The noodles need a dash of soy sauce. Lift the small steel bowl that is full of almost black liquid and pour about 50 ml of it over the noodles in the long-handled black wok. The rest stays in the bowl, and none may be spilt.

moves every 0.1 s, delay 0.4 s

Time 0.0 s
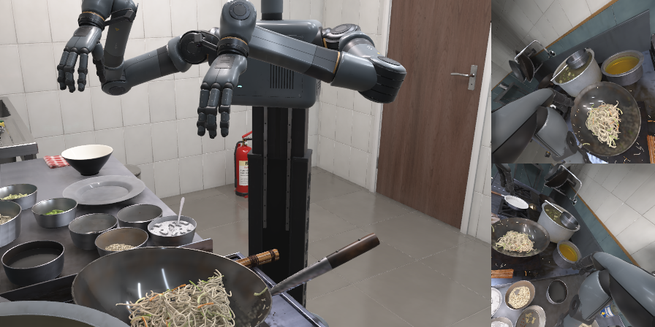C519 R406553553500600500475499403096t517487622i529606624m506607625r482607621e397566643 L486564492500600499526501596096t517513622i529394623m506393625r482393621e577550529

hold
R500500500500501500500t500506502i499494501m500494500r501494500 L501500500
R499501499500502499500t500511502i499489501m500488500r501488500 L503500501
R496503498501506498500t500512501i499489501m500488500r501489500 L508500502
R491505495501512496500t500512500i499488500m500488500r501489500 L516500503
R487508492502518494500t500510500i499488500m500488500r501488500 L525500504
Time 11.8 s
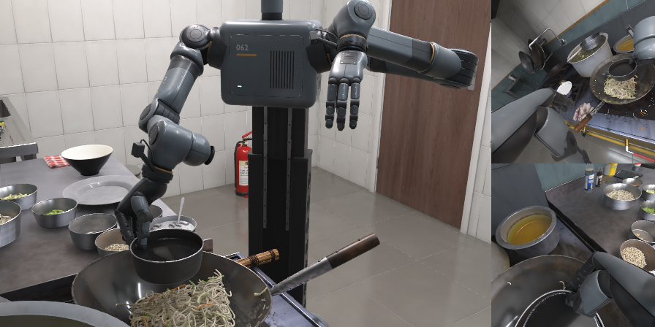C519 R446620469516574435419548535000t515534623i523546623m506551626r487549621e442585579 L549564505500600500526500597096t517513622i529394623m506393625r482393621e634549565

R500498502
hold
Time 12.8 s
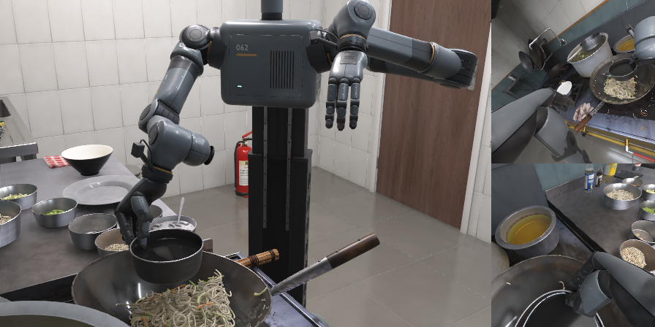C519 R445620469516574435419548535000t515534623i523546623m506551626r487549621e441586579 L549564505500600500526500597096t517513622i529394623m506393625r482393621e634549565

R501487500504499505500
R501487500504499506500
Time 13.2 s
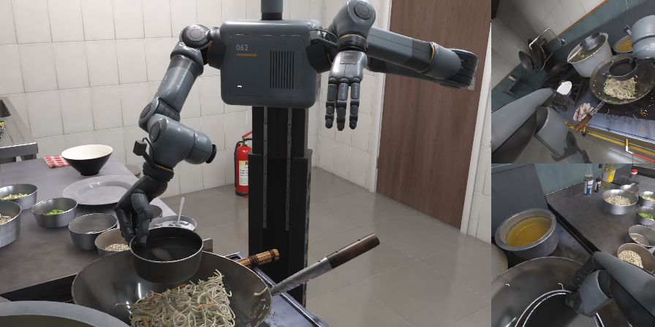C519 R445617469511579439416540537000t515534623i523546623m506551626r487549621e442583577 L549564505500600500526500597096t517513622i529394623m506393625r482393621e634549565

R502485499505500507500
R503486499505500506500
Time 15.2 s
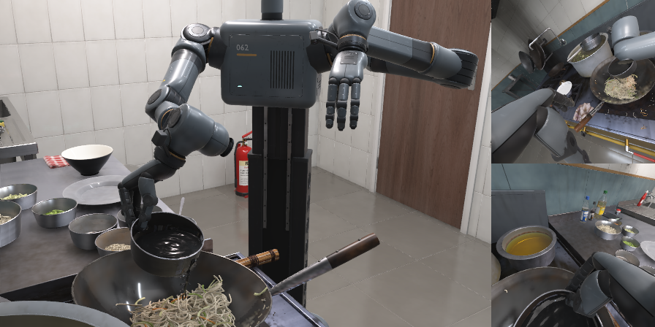C519 R446611469500587450412524541000t515534623i523546623m506551626r487548621e448575569 L549564505500600500526500597096t517513622i529394623m506393625r482393621e634549565

R499512503494501490500e493512511
R500509502495501491500e494509510
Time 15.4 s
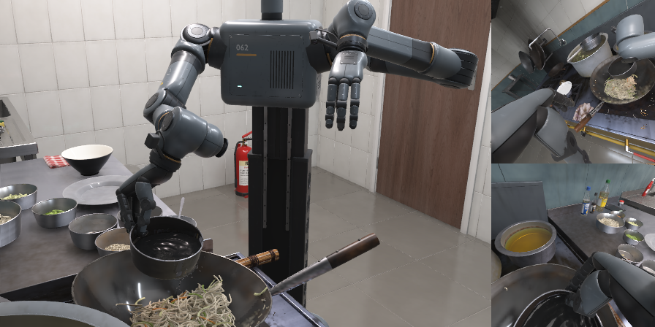C519 R445613469505585447414530540000t515534623i523546623m506551626r487548621e446578571 L549564505500600500526500597096t517513622i529394623m506393625r482393621e634549565

R501506502496500493500
R501504502497500495500
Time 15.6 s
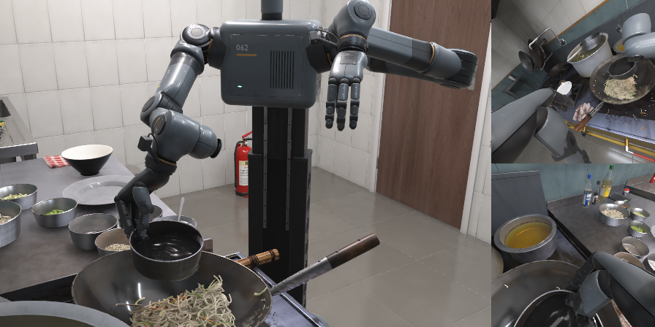C519 R445617469512582444416539539000t515534623i523546623m506551626r487548621e444581574 L549565505500600500526500597096t517513622i529394623m506393625r482393621e634549565

R500501501
hold
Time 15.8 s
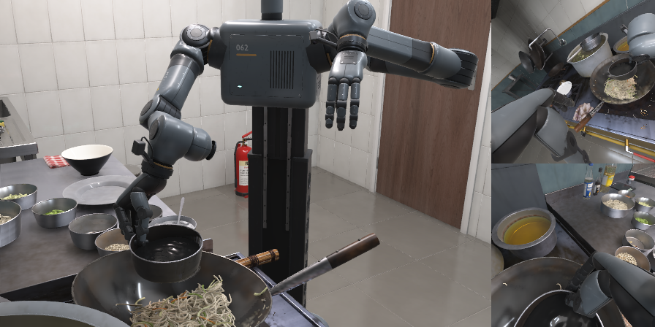C519 R445619469516579441419545538000t515534623i523546623m506551626r487548621e443583576 L549564505500600500526500597096t517513622i529394623m506393625r482393621e634549565

hold
hold
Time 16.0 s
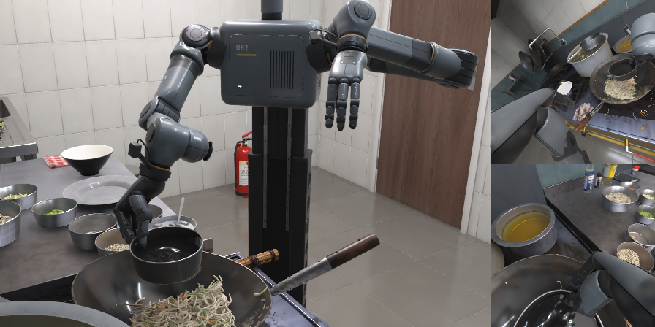C519 R446620469519577439421549537000t515534623i523546623m506551626r487548621e442584577 L549564505500600500526500597096t517513622i529394623m506393625r482393621e634549565

hold
hold
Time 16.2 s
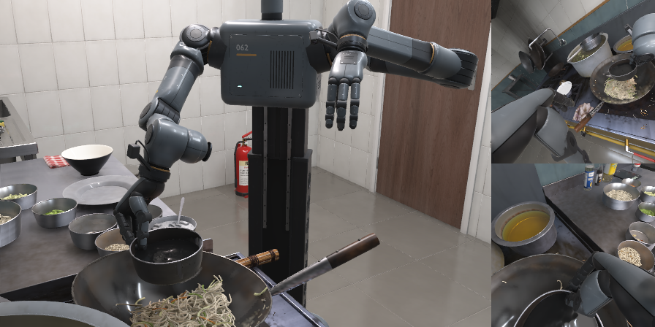C519 R445621469519577439421549537000t515534623i523546623m506551626r487548621e442584578 L549564505500600500526500597096t517513622i529394623m506393625r482393621e634549565

hold
hold
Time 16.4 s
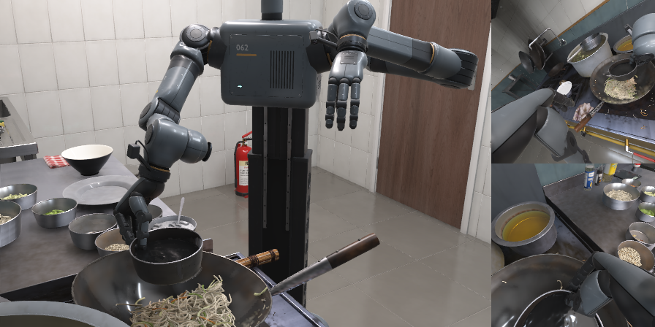C519 R445621469519577439421549537000t515534623i523546623m506551626r487548621e442584578 L549564505500600500526500597096t517513622i529394623m506393625r482393621e634549565

hold
hold
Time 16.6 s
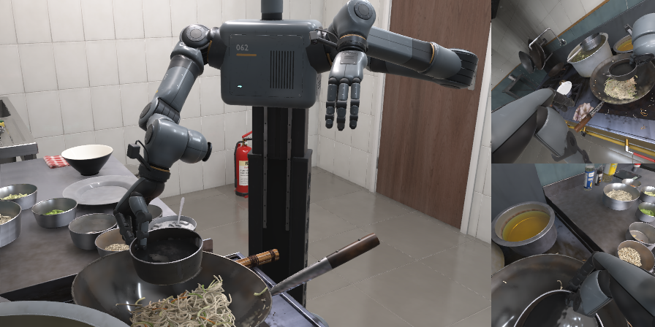C519 R445620469519577439421549537000t515534623i523546623m506551626r487548621e442584578 L549564505500600500526500597096t517513622i529394623m506393625r482393621e634549565

hold
hold
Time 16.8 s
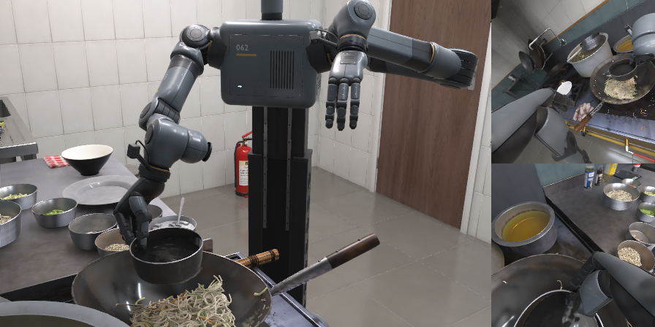C519 R446620469519577439421549537000t515534623i523546623m506551626r487548621e442584578 L549564505500600500526500597096t517513622i529394623m506393625r482393621e634549565

hold
hold
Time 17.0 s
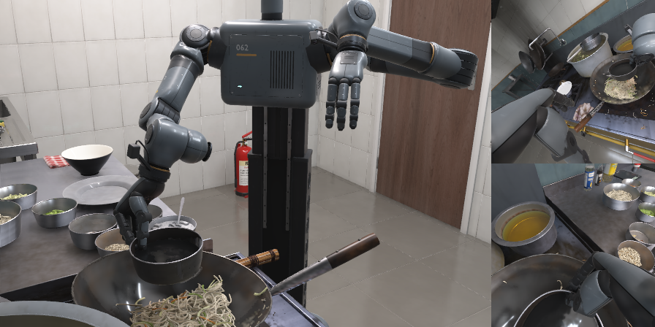C519 R446620469519577439421549537000t515534623i523546623m506551626r487548621e442584578 L549564505500600500526500597096t517513622i529394623m506393625r482393621e634549565

hold
hold
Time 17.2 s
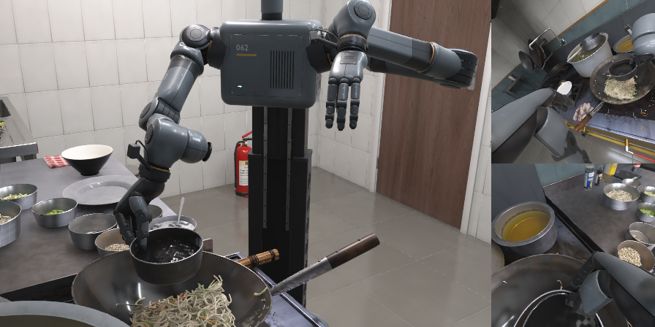C519 R446620469519577439421549537000t515534623i523546623m506551626r487548621e442584578 L549564505500600500526500597096t517513622i529394623m506393625r482393621e634549565

hold
hold
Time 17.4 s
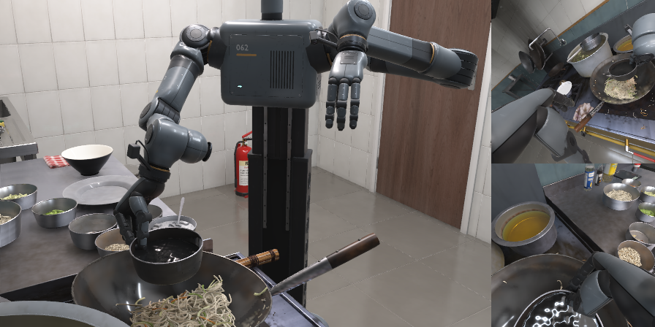C519 R446620469519577439421549537000t515534623i523546623m506551626r487548621e442584578 L549564505500600500526500597096t517513622i529394623m506393625r482393621e634549565

hold
hold
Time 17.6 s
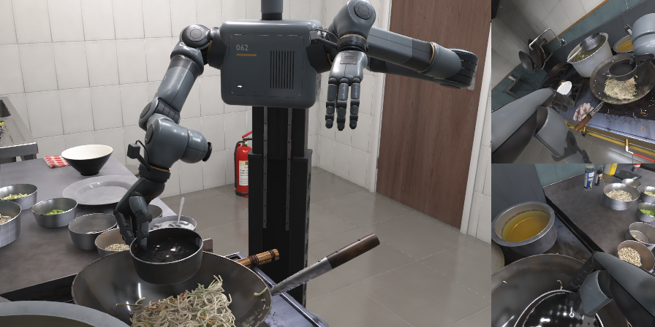C519 R446620469519577439421549537000t515534623i523546623m506551626r487548621e442584578 L549564505500600500526500597096t517513622i529394623m506393625r482393621e634549565

hold
hold
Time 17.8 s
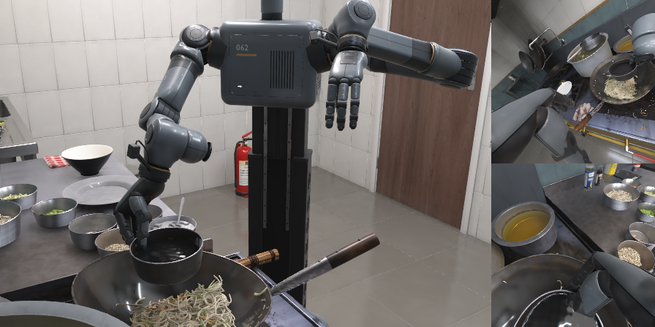C519 R446620469519577439421549537000t515534623i523546623m506551626r487548621e442584578 L549564505500600500526500597096t517513622i529394623m506393625r482393621e634549565

hold
hold
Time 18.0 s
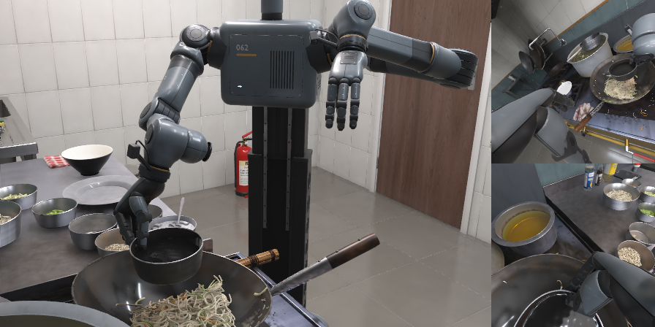C519 R446620469519577439421549537000t515534623i523546623m506551626r487548621e442584578 L549564505500600500526500597096t517513622i529394623m506393625r482393621e634549565

hold
hold
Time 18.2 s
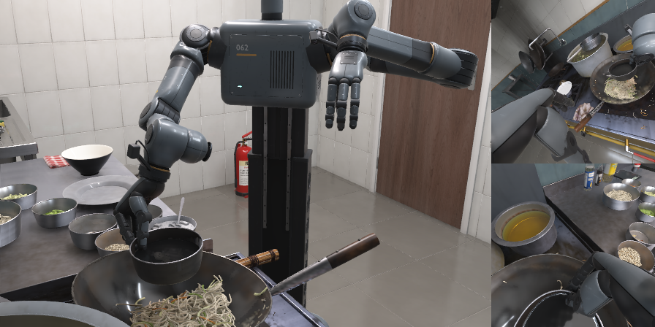C519 R446620469519577439421549537000t515534623i523546623m506551626r487548621e442584578 L549564505500600500526500597096t517513622i529394623m506393625r482393621e634549565

hold
hold
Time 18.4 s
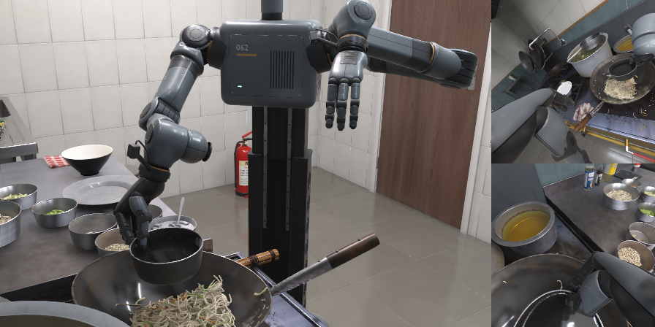C519 R446620469519577439421549537000t515534623i523546623m506551626r487548621e442584578 L549564505500600500526500597096t517513622i529394623m506393625r482393621e634549565

hold
hold
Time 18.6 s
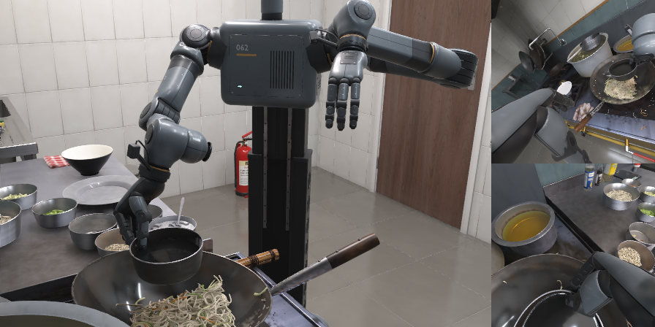C519 R446620469519577439421549537000t515534623i523546623m506551626r487548621e442584578 L549564505500600500526500597096t517513622i529394623m506393625r482393621e634549565

hold
hold
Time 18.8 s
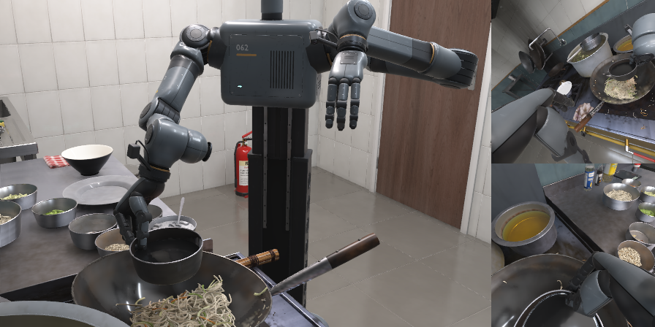C519 R446620469519577439421549537000t515534623i523546623m506551626r487548621e442584578 L549564505500600500526500597096t517513622i529394623m506393625r482393621e634549565

hold
hold
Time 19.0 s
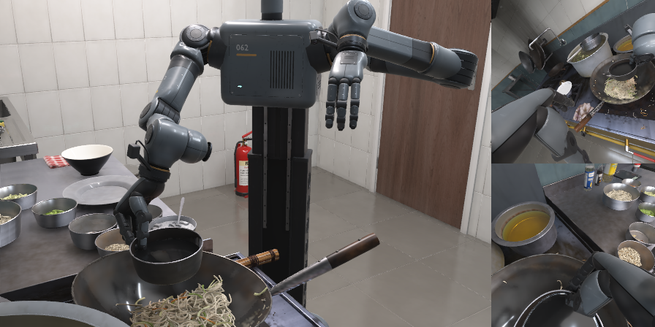C519 R446620469519577439421549537000t515534623i523546623m506551626r487548621e442584578 L549564505500600500526500597096t517513622i529394623m506393625r482393621e634549565

hold
hold
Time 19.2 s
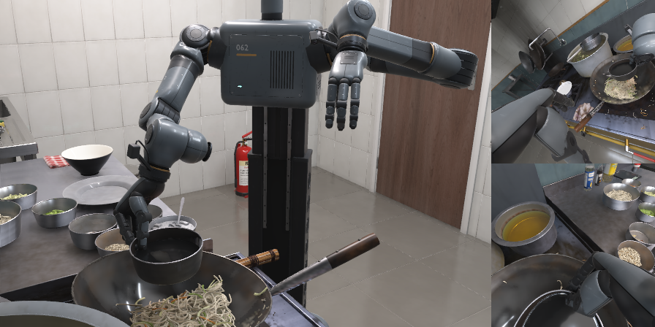C519 R446620469519577439421549537000t515534623i523546623m506551626r487548621e442584578 L549564505500600500526500597096t517513622i529394623m506393625r482393621e634549565

hold
hold
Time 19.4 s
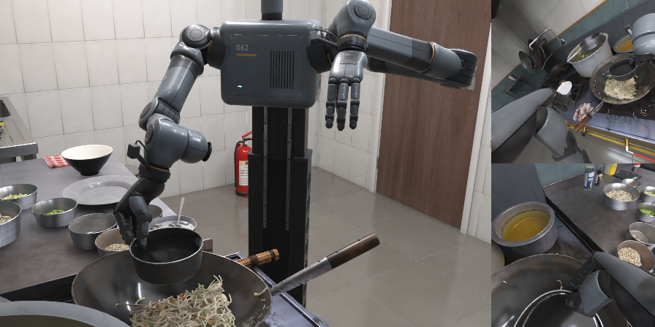C519 R446620469519577439421549537000t515534623i523546623m506551626r487548621e442584578 L549564505500600500526500597096t517513622i529394623m506393625r482393621e634549565

hold
hold
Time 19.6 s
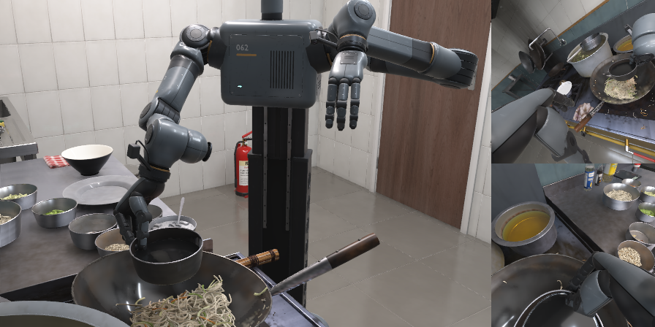C519 R446620469519577439421549537000t515534623i523546623m506551626r487548621e442584578 L549564505500600500526500597096t517513622i529394623m506393625r482393621e634549565

hold
hold
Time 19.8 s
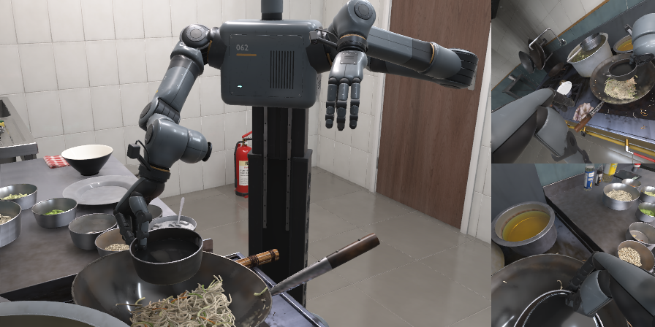C519 R446620469519577439421549537000t515534623i523546623m506551626r487548621e442584578 L549564505500600500526500597096t517513622i529394623m506393625r482393621e634549565

hold
hold
